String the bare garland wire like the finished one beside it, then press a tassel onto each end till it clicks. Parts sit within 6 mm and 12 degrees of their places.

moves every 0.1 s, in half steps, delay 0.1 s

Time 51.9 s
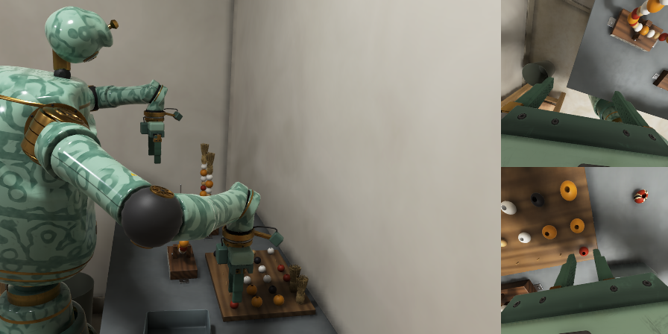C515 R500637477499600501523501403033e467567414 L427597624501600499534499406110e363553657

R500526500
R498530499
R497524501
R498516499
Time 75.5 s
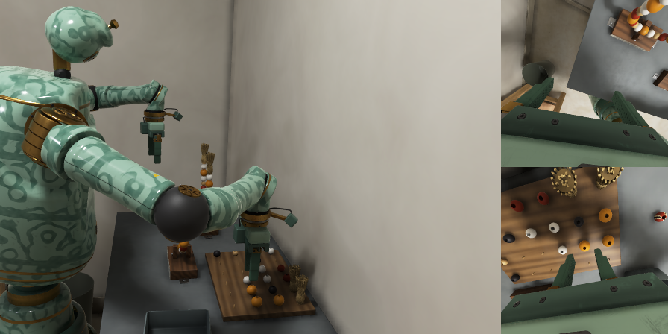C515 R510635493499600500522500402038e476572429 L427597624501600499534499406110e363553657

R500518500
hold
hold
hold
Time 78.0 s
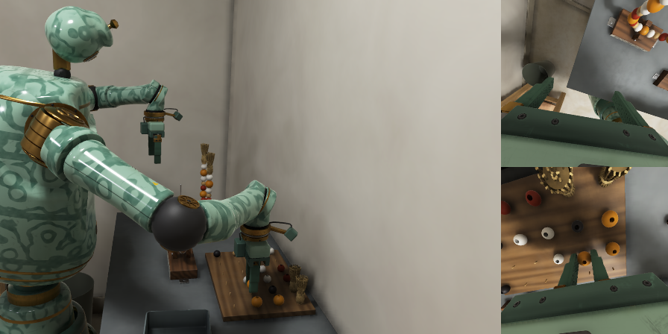C515 R509637494500600501522501402024e476574430 L427597624501600499534499406110e363553657

R468404516
R457404522
R447408527
R441412531
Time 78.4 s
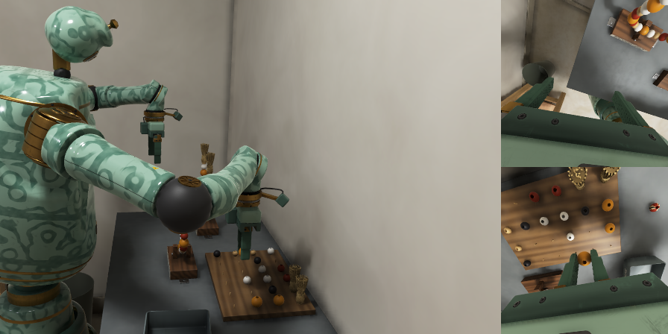C515 R501617498500600501522501402024e478564429 L427597624501600499534499406110e363553657

R436416534
R431420536
R425426540
R422430541
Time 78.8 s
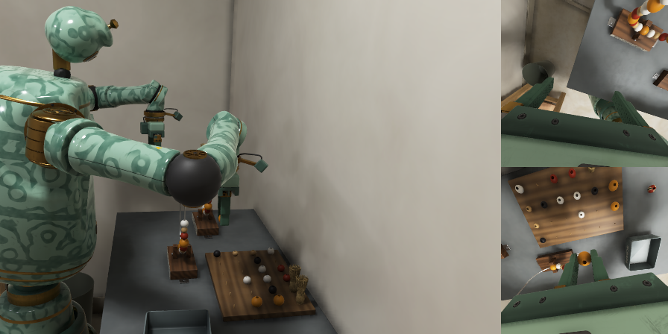C515 R487600505500600500522500402024e482553433 L427597624501600499534499406110e363553657

R419438544
R419450544
R428472539
R441492531e513490545
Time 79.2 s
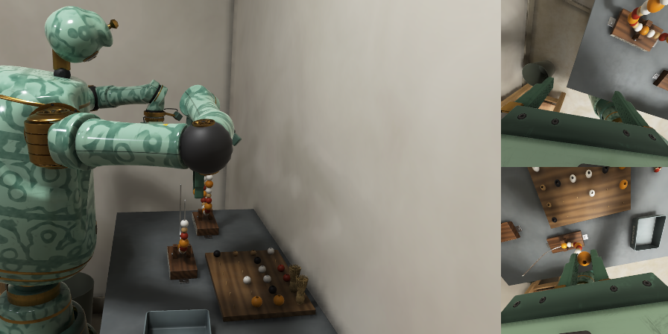C515 R471590514500600500522500402024e486542444 L427597624501600499534499406110e363553657

R463512518e508510529
R484522509
R495516502
hold
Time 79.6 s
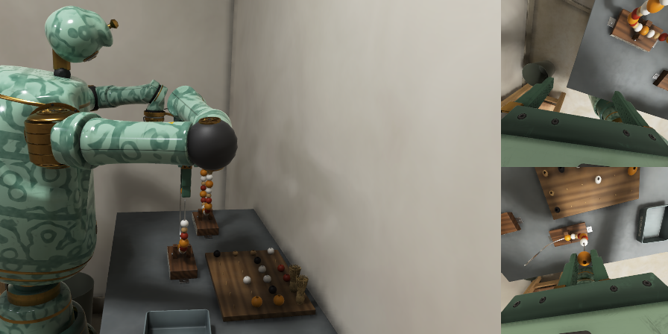C515 R466593517499600500522500402024e487545448 L427597624501600499534499406110e363553657

hold
hold
R498502499
R498506499
R498510499
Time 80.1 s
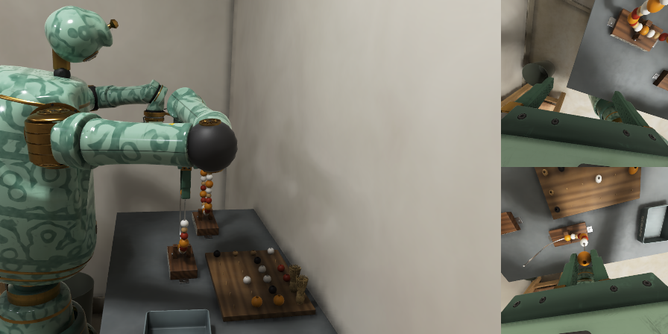C515 R466593517499600500522500402024e487545448 L427597624501600499534499406110e363553657

R501510498
R501510498
R498510499
R498508499
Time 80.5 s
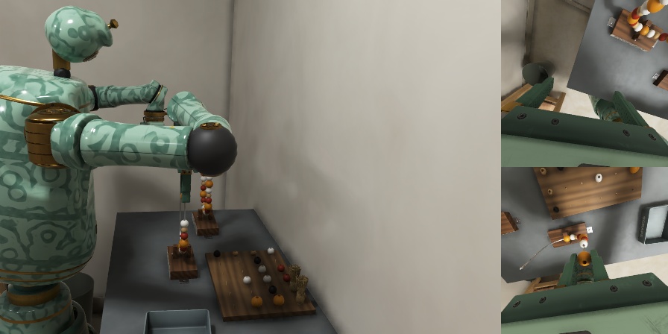C515 R466596517499600500522500402024e487547447 L427597624501600499534499406110e363553657

R500504500
hold
hold
hold
R497510501500498500500
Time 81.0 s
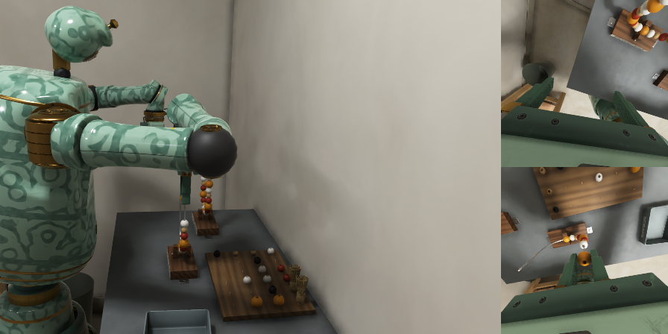C515 R466597517499600500522500402024e487547447 L427597624501600499534499406110e363553657

R497520501
R498518499
R501510498500500500513
hold
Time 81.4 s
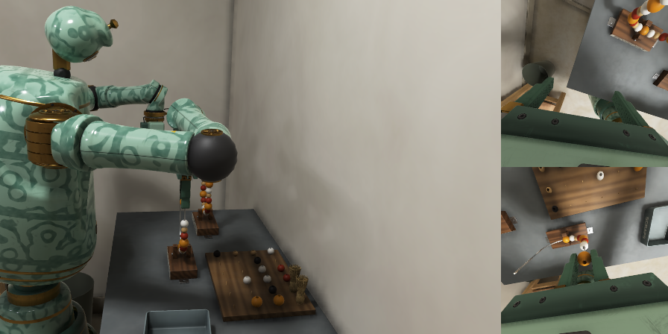C515 R466600517499600500523500403024e487550447 L427597624501600499534499406110e363553657

hold
hold
R500496500500500500496
R498480499
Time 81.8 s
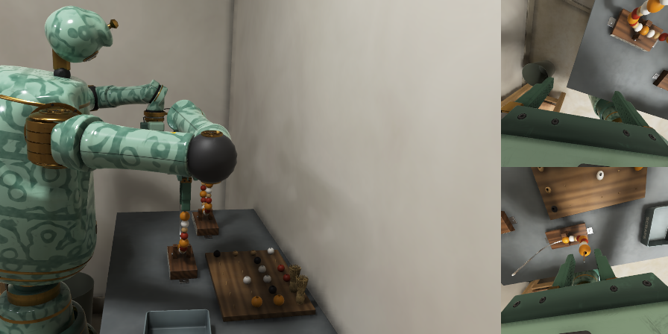C515 R466600517499600500523500403037e487550447 L427597624501600499534499406110e363553657

R500464500
R512458496
R529466492
R556496483e494514472
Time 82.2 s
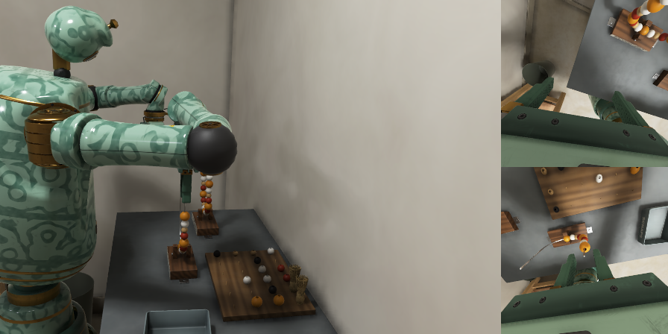C515 R468593516499600500523500403033e486544446 L427597624501600499534499406110e363553657

R579530478e492544469
R586558475
R586572475
R579580477
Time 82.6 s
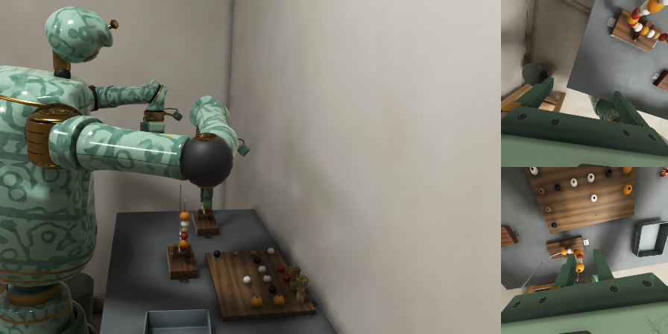C515 R484601512498600500523500403033e484555439 L427597624501600499534499406110e363553657

R576584480
R572590480
R563596481
R551594485
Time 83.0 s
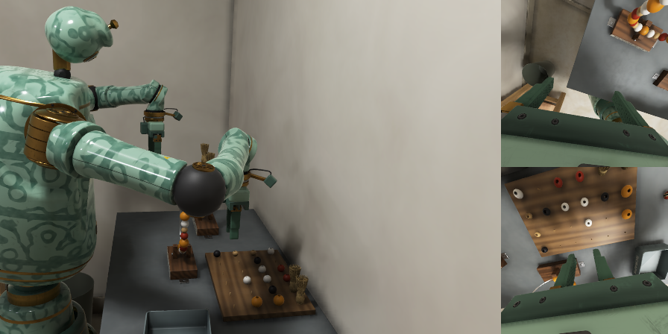C515 R500619508498600500523500403033e482567438 L427597624501600499534499406110e363553657

R538588489
R521568495
R509544499
R502522501
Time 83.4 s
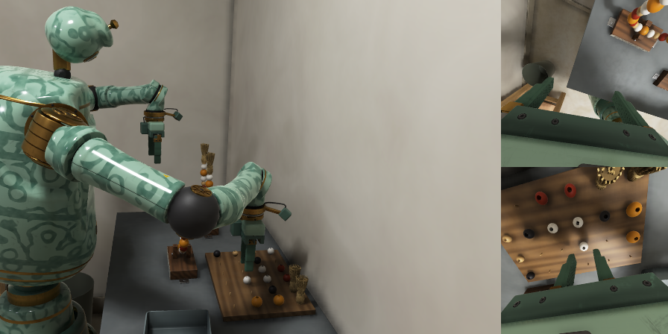C515 R507635506498600500523500403033e480575439 L427597624501600499534499406110e363553657

hold
hold
hold
hold
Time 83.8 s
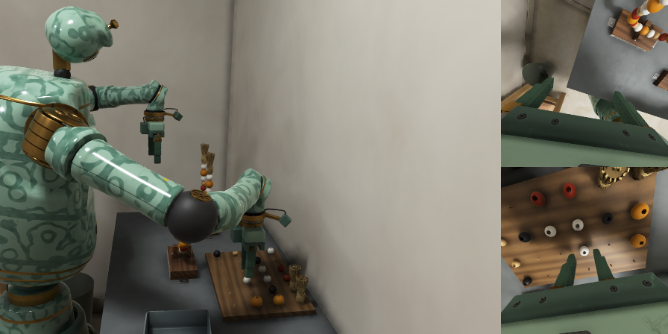C515 R507637506499600500523500403033e480575439 L427597624501600499534499406110e363553657

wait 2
R500512500e496514500
R500526500
R498530499
R498524499
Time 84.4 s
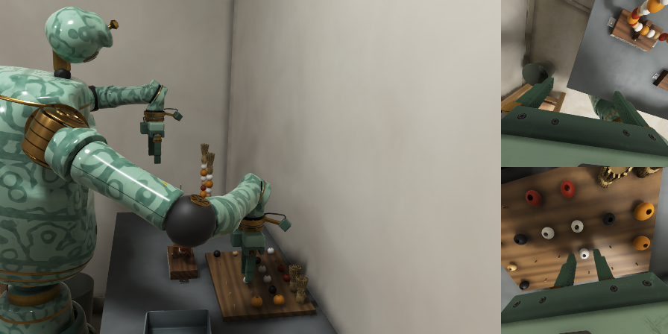C515 R507641506499600500523500403033e479578440 L427597624501600499534499406110e363553657

R500516500
R500508500
R500502500
hold
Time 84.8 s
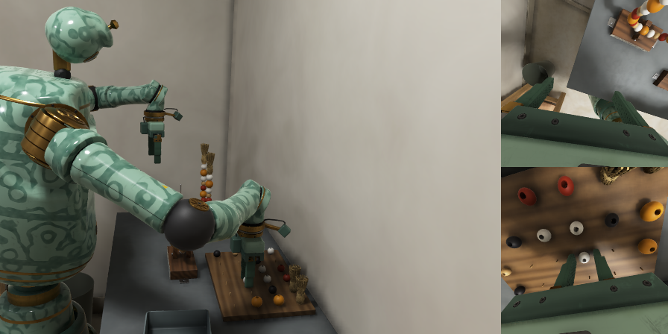C515 R507644506499600500523500403033e478580440 L427597624501600499534499406110e363553657

R498500499500500500467
hold
hold
R500498500
R500496500
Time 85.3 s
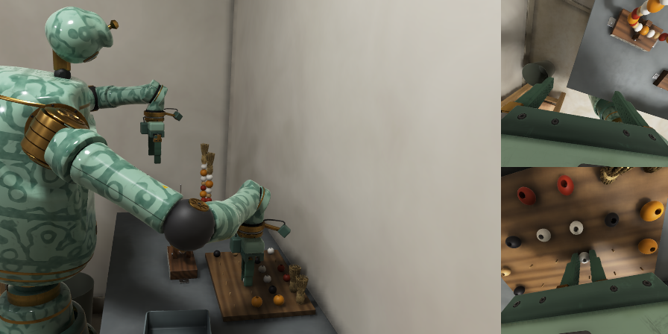C515 R507644506499600500523500403019e478580440 L427597624501600499534499406110e363553657

R500480500
R496460500
R484432503
R472410506
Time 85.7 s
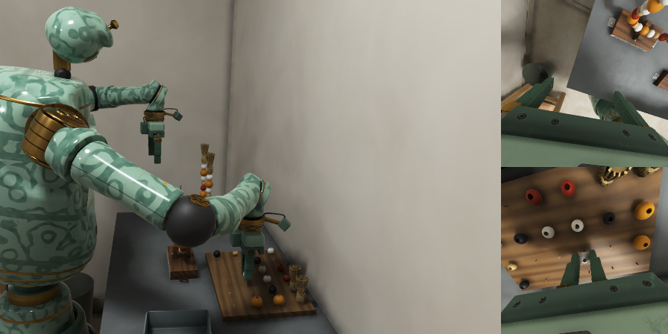C515 R506636506499600500523500403019e480576439 L427597624501600499534499406110e363553657

R457398512
R446398514
R439402515
R432406517
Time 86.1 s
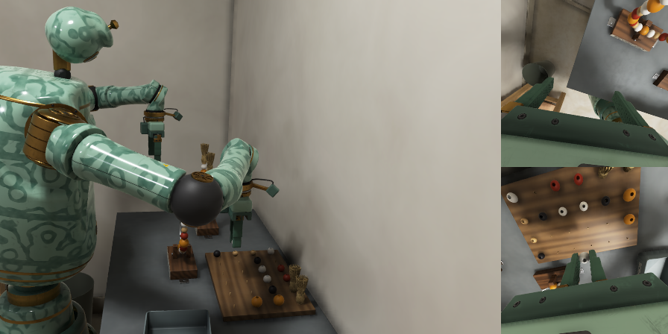C515 R496615509500600500523500403019e483563438 L427597624501600499534499406110e363553657

R426410519
R424414520
R419418521
R417428522e510442530
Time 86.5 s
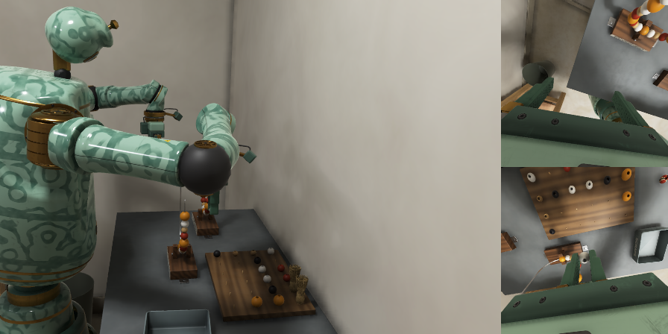C515 R480596513500600500523500403019e485549441 L427597624501600499534499406110e363553657

R424452520e508458535
R438476517e507476533
R460502510e506496519
R481518506
